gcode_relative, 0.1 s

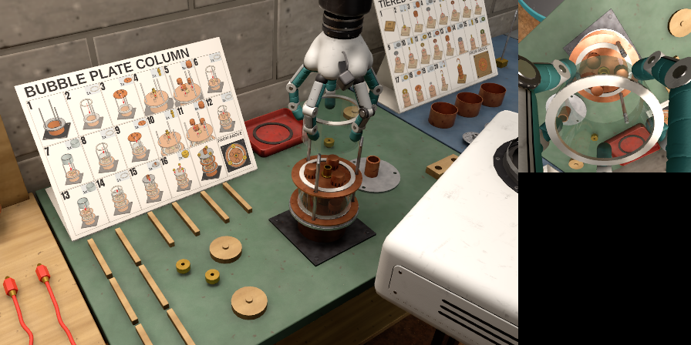R 409 -95 249, 0 0 -100, 96 -29 0, 94, tips 0 -56 146, 52 -17 146, 33 44 147, -33 44 147, -53 -18 147. Base. Camera 38 544 679, 51 -62 -60, -77 -64 0

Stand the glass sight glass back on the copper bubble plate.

G91 G1 X0.5 Y-0.1 Z-2.4 A0.0 B0.0 C0.0 S79.6
